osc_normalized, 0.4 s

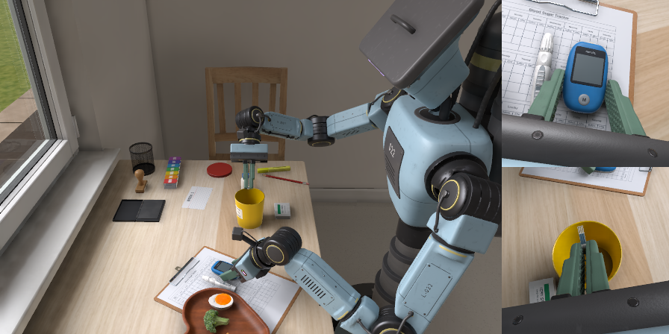R 465 -137 128, 1 71 -70, 100 -1 0, 4. L 506 106 21, 61 -35 -71, -49 -87 0, 46. Camera 436 931 836, 2 -86 -52, -100 -2 0

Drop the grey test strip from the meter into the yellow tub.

[-0.001, -0.002, 0.001, 0.000, 0.000, 0.000, 0.19, 0.000, 0.000, 0.000, 0.000, 0.000, 0.000, -0.10]
